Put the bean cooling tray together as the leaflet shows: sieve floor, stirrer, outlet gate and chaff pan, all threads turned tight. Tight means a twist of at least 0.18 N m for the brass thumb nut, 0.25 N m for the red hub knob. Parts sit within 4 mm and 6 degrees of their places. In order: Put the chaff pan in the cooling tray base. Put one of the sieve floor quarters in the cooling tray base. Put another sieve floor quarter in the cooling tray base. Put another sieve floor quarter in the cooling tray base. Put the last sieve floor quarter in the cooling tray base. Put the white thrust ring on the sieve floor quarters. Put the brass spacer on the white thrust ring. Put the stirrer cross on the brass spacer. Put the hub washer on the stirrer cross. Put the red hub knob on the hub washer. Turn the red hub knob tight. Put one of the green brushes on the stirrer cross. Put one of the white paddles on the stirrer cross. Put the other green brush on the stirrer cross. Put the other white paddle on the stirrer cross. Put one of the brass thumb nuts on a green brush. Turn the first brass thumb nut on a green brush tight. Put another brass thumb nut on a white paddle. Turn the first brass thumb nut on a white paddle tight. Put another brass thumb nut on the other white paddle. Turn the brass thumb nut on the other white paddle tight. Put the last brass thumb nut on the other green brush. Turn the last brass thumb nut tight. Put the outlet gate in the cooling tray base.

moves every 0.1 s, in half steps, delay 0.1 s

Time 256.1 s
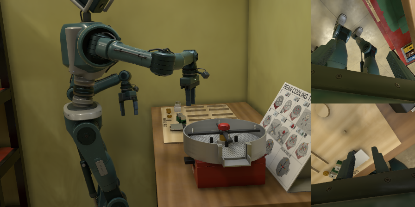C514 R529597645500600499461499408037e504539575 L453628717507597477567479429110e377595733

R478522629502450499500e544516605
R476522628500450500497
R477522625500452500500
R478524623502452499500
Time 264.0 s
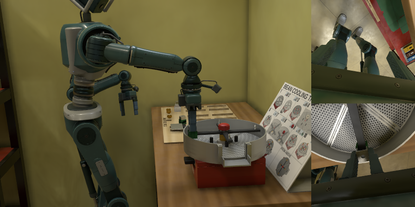C514 R524592535500600500505500400023e450520536 L453628717507597477567479429110e377595733

R500510500
R500510500
R500510500
R500512500
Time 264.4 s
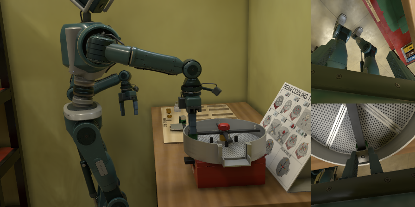C514 R524595535500600500505500400023e451520536 L453628717507597477567479429110e377595733

R500510500
R500510500
R500510500
R500510500
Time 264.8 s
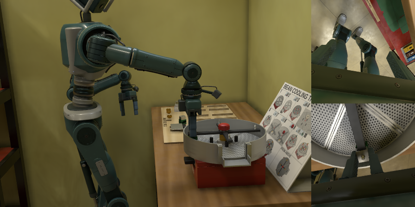C514 R524597535500600500505500400023e451520536 L453628717507597477567479429110e377595733

R500506500
hold
R500506500500500500500
R500500500
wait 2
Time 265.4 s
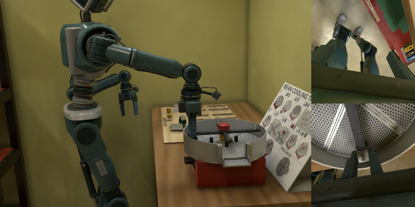C514 R524597535500600500505500400023e451520536 L453628717507597477567479429110e377595733

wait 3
R500502500500500500510
R500502500500500500508
hold
hold
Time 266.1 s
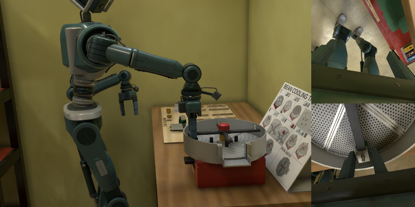C514 R524598535500600500505500400033e451520536 L453628717507597477567479429110e377595733

hold
hold
hold
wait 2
R499478498
